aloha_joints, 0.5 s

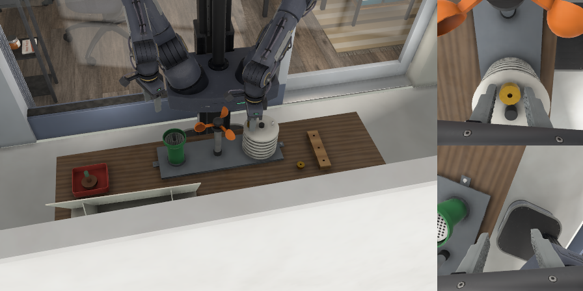R joints -10 -7 -13 120 -24 68 -113, 304 -290 172, 0 0 -100, -87 -49 0, 55. L joints -29 30 1 99 -20 62 -53, 419 40 136, 0 -1 -100, -100 8 0, 36. Torso joints 484. Base. Camera 1418 -252 1262, -63 11 -77, 16 99 1
[-0.500, 0.528, 0.024, 1.731, -0.351, 1.084, -0.930, 0.33, -0.182, -0.130, -0.222, 2.102, -0.412, 1.186, -1.965, 0.50, 0.484, 0.000, 0.000, 0.000]

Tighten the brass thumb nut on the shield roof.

[-0.495, 0.528, 0.031, 1.730, -0.354, 1.087, -0.936, 0.15, -0.182, -0.131, -0.222, 2.103, -0.412, 1.186, -1.965, 0.50, 0.484, 0.000, 0.000, 0.000]
